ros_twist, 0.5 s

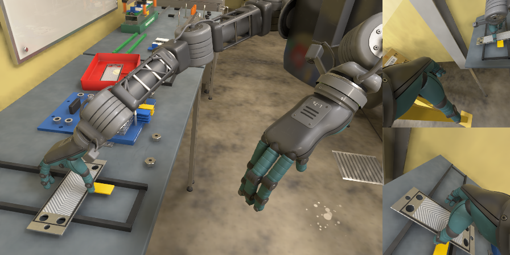R 754 -102 42, 0 -1 -100, 77 -64 1, 85, tips 15 -3 124, 24 97 126, 7 96 126, -10 40 66. L 496 235 229, 0 0 -100, -100 0 0, 96, tips 15 12 123, 21 -106 124, 4 -106 125, -12 -107 122. Base. Camera 792 433 533, -46 -69 -56, -85 53 5

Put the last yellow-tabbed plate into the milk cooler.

right_twist: {linear: {x: 0.003, y: 0.001, z: -0.031}, angular: {x: 0.00, y: 0.00, z: 0.00}}
right_gripper: {position: 0.085}
right_thumb: {thumb_x: 0.000, thumb_y: 0.000, thumb_z: 0.000}
right_index: {index_x: 0.000, index_y: 0.000, index_z: 0.000}
right_middle: {middle_x: 0.000, middle_y: 0.000, middle_z: 0.000}
right_ring: {ring_x: 0.000, ring_y: 0.000, ring_z: 0.000}
left_twist: {linear: {x: 0.000, y: 0.000, z: 0.000}, angular: {x: 0.00, y: 0.00, z: 0.00}}
left_gripper: {position: 0.096}
left_thumb: {thumb_x: 0.000, thumb_y: 0.000, thumb_z: 0.000}
left_index: {index_x: 0.000, index_y: 0.000, index_z: 0.000}
left_middle: {middle_x: 0.000, middle_y: 0.000, middle_z: 0.000}
left_ring: {ring_x: 0.000, ring_y: 0.000, ring_z: 0.000}
cmd_vel: {linear: {x: 0.000, y: 0.000}, angular: {z: 0.000}}
